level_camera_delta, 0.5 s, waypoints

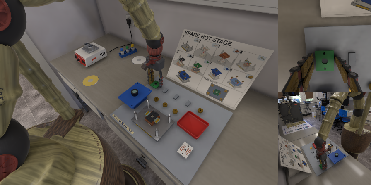R 41 579 614, 0 100 0, 71 0 -70, 58. Base. Camera 615, -8 73 68, 99 10 0

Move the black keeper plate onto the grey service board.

R496426478500500500499 B500500500
